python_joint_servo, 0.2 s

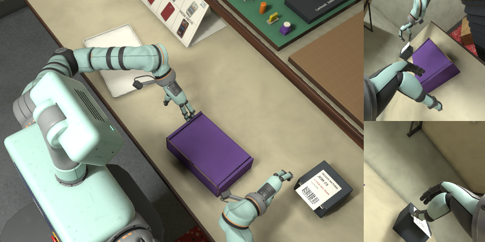R joints 25 57 -46 126 -8 -69 102, 502 -212 129, 70 2 -71, 71 4 70, 26, tips 13 20 104, 18 58 105, 3 59 106. L joints 34 53 -27 116 105 -87 0, 412 165 111, 0 0 -100, -27 96 0, 79, tips 13 7 104, 17 -85 105, 3 -85 106. Torso joints 295. Base. Camera -35 -471 1312, 31 42 -85, 81 -59 0
right.servo_j([0.429, 0.989, -0.799, 2.192, -0.141, -1.211, 1.779])
right.gripper.move(0.026)
right.move_thumb(0.013, 0.020, 0.104)
right.move_index(0.018, 0.058, 0.105)
right.move_middle(0.003, 0.059, 0.106)
left.servo_j([0.592, 0.927, -0.479, 2.022, 1.832, -1.516, 0.004])
left.gripper.move(0.079)
left.move_thumb(0.013, 0.007, 0.104)
left.move_index(0.017, -0.085, 0.105)
left.move_middle(0.003, -0.085, 0.106)
torso.move(0.295)
base.move(0.000, 0.000, 0.000)

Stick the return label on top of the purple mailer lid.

right.servo_j([0.352, 1.038, -0.767, 2.073, -0.330, -1.067, 1.910])
right.move_thumb(0.013, 0.020, 0.105)
right.move_index(0.018, 0.059, 0.105)
left.servo_j([0.591, 0.924, -0.481, 2.018, 1.830, -1.516, 0.001])
left.move_thumb(0.013, 0.006, 0.104)
left.move_index(0.017, -0.085, 0.106)
torso.move(0.296)
